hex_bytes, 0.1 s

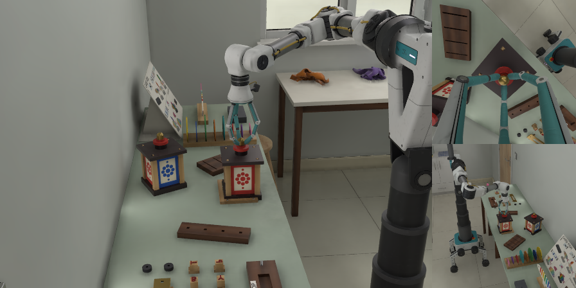R 67 672 1559, 0 100 0, 26 0 -97, 19, tips 0 -16 198, 14 8 198, -14 8 199. Base. Camera 872, -1 40 92, 100 3 0

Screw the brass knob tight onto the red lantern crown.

809804801802802AA3F9E800800800800800800800800800800800800
